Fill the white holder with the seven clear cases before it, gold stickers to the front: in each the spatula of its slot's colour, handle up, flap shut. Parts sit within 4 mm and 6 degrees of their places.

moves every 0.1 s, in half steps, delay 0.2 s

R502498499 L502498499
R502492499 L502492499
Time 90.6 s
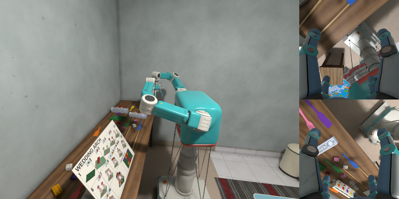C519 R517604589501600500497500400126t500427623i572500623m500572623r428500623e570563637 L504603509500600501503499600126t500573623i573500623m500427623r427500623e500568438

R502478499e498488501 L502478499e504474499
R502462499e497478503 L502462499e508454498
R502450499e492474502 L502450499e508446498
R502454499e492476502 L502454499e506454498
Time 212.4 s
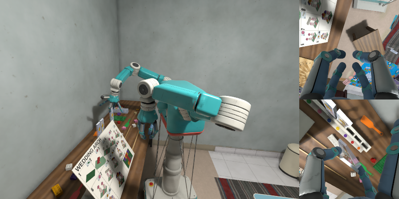C519 R429606500478598503513500599043t500472623i593500611m500529623r410500613e467534563 L500581382500600500553500585023t500518623i518500623m500482623r482500623e564538350

hold
hold
hold
hold
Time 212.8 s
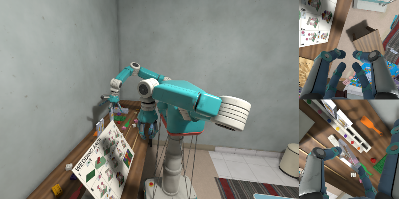C519 R429606500478597503513500599043t500472623i593500611m500529623r410500613e467534563 L500581382500600500553500585023t500518623i518500623m500482623r482500623e564538350

R502496501t500503499m500496500
Rt500504498i498500501m500495499r498500498
Rt500505498i497500502m500494499r499500499
Ri496500503
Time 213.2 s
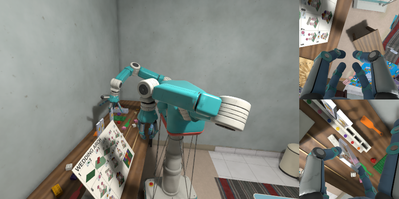C519 R429606500478597503513500599043t500472623i593500611m500529623r410500613e467533564 L500581382500600500553500585023t500518623i518500623m500482623r482500623e564538350

Ri495500503m500494498r499500499
Ri495500503
Ri496500503
hold
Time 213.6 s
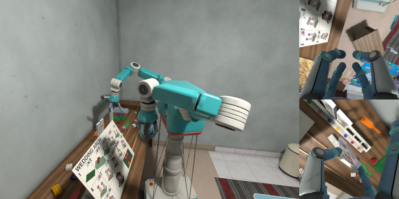C519 R429606500478597503513500599042t500473623i588500615m500528623r412500615e467533564 L500581382500600500553500585023t500518623i518500623m500482623r482500623e564538350

R501498502
R501500502
hold
R502498499
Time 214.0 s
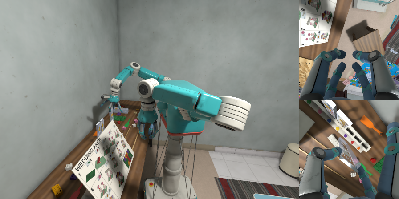C519 R429606500478597503513500599041t500473623i586500617m500528623r413500616e467534564 L500581382500600500553500585023t500518623i518500623m500482623r482500623e564538350

hold
hold
R487500514494500502500
R473504530486500502500
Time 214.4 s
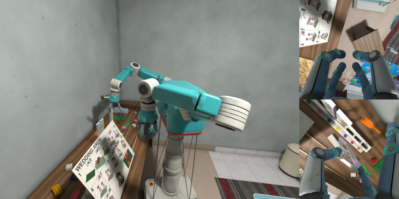C519 R429606500478597503513500599041t500473623i585500617m500528623r413500616e467534564 L500581382500600500553500585023t500518623i518500623m500482623r482500623e564538350

R461508546478500502500
R454512552474500503500
R458510545476500504500
R470506533483500505500
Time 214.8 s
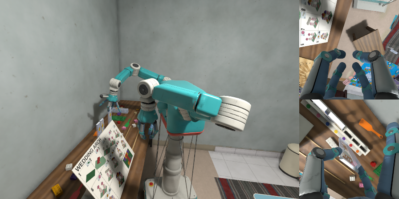C519 R424607506477597494513510599041t500473623i585500617m500528623r413500616e467536572 L500581382500600500553500585023t500518623i518500623m500482623r482500623e564538350

R486510516490500503500
R497514505
R500518500
R500516500
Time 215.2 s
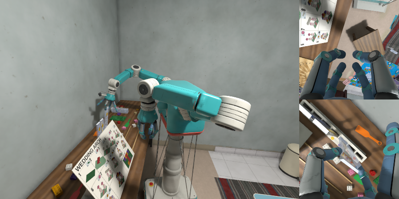C519 R417610513474595481513523596041t500473623i585500617m500528623r413500616e468541583 L500581383500600500553500585023t500518623i518500623m500482623r482500623e564538350

R502510506
R504506505502500499500
R500508485514500498500
R498512461524500498500
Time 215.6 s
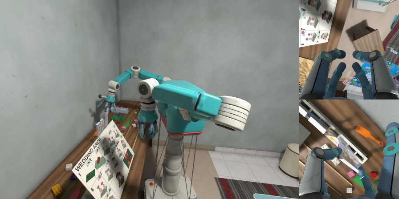C519 R417614513474595481513523596041t500473623i585500617m500528623r413500616e467543583 L500581382500600500553500585023t500518623i518500623m500482623r482500623e564538350

R497518451526500497500
R497522457522500498500
R499522473514500498500
R500518485508500500500
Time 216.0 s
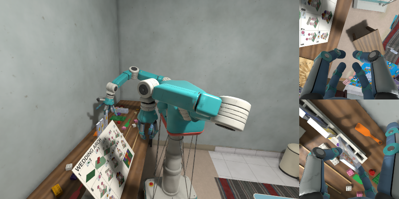C519 R416617507476597494513509599041t500473623i585500617m500528623r413500616e464544570 L500581382500600500553500585023t500518623i518500623m500482623r482500623e564538350

R500516492
R500512494504500499500
hold
R501500498
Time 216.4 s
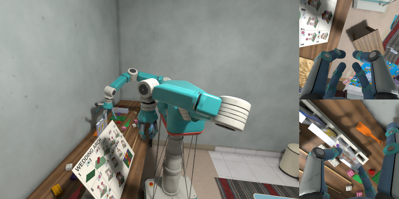C519 R416622503477597502513501599041t500473623i585500617m500528623r413500616e463547562 L500581382500600500553500585023t500518623i518500623m500482623r482500623e564538350

hold
hold
Rt500503500m500495499r498500499
Rt500501500m500498500r499500500
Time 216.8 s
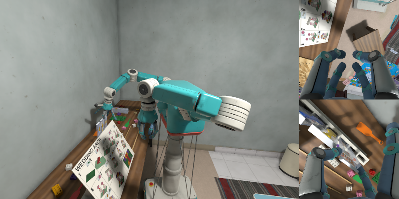C519 R415623502478597503513500599041t500473623i585500617m500528623r413500616e463547560 L500581382500600500553500585023t500518623i518500623m500482623r482500623e564538350

R501496502t500499500m500501500
Rt500498500m500502500
Rt500497500m500504500
R502498499t500497500
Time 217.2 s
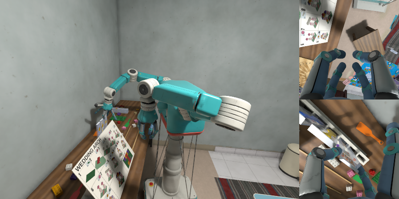C519 R415623503478597503513500599043t500472623i585500617m500528623r413500616e463547560 L500581382500600500553500585023t500518623i518500623m500482623r482500623e564538350

Rt500497500i502500499r497500498
Ri506500496r495500496
Ri507500495m500501500
Rt500499500i506500495r493500494
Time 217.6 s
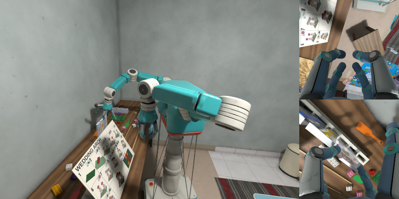C519 R415623503478597503513500599049t500469623i586500617m500532623r414500617e463547560 L500581382500600500553500585023t500518623i518500623m500482623r482500623e564538350

R502492499
R508470500i503500497e504478501
R512446499r494500495e510462506
R516436500i506500495r494500495
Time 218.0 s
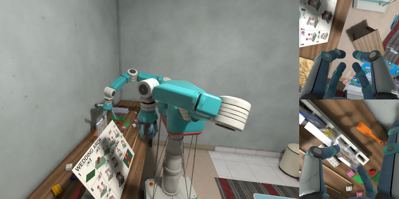C519 R415623503478597503513500599052t500468623i592500613m500533623r410500614e463547560 L500581382500600500553500585023t500518623i518500623m500482623r482500623e564538350

R516442500r494500495 L502498501
R508464500i506500495r497500497
R504486499i502500498
hold
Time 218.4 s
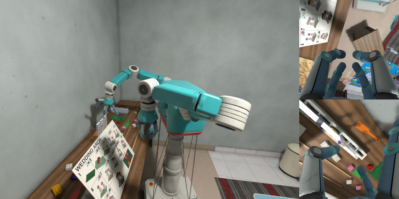C519 R418611502477597503513500599052t500467623i594500611m500533623r405500610e465539562 L500581382500600500553500585023t500518623i518500623m500482623r482500623e564538350

hold
Rt500499500
Rt500494502m500506502
Rt500481504m500519504
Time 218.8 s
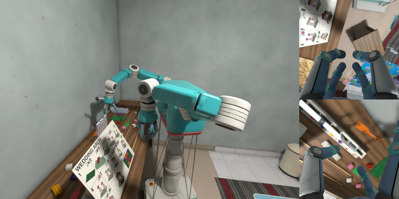C519 R418610502478597503513500599052t500467623i596500609m500533623r404500609e465539562 L500581383500600500553500585023t500518623i518500623m500482623r482500623e564538350

Rt500470502m500531502
Rt500467498m500534498
Rt500477496m500525496
Rt500487497
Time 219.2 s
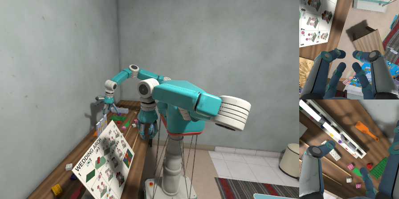C519 R418610502478597503513500599084t500451627i596500609m500548627r404500608e465539562 L500581383500600500553500585023t500518623i518500623m500482623r482500623e564538350

hold
hold
hold
R515502523500508500500t500505500m500496500
